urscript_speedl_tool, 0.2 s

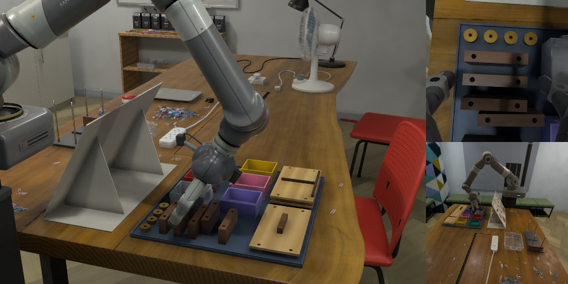R -61 542 1026, -48 86 16, 30 0 95, 116, tips 0 -71 176, 30 125 157, 0 68 178, -30 125 157. Base. Camera 609, 0 35 94, 100 0 0

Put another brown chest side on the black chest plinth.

speedl(in_tool([-0.033, 0.001, 0.054, 0.00, 0.00, 0.00]), a=5)
rq_move(61)
set_thumb([0.000, 0.000, 0.000])
set_index([0.000, 0.000, 0.000])
set_middle([0.000, 0.000, 0.000])
set_ring([0.000, 0.000, 0.000])
set_base([0.000, 0.000, 0.00])
